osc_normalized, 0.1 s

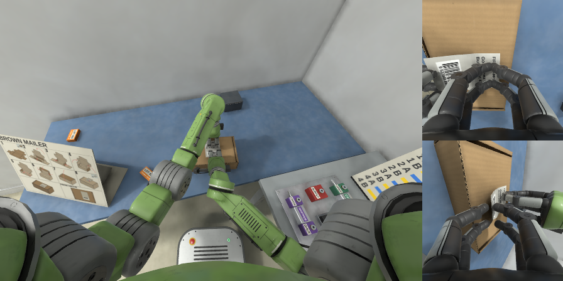R 451 -29 114, 79 3 -61, 61 3 79, 6, tips 18 -14 146, 18 9 146, -18 11 146, -18 -13 148. L 550 -24 94, 0 0 -100, 100 4 0, 0, tips 19 2 145, 18 -7 145, -18 -6 145, -18 4 145. Base. Head -2 56. Camera 102 -3 770, 56 -2 -83, -3 -100 0

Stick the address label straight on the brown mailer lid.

[-0.005, 0.000, 0.002, 0.000, 0.000, 0.000, 0.76, 0.000, 0.000, 0.000, 0.000, 0.000, 0.000, 0.000, 0.000, 0.000, 0.000, 0.000, 0.000, -0.002, 0.000, 0.001, 0.000, 0.000, 0.000, 1.00, 0.000, 0.000, 0.000, 0.000, 0.000, 0.000, 0.000, 0.000, 0.000, 0.000, 0.000, 0.000, 0.000, 0.000, 0.000, 0.000, 0.000]
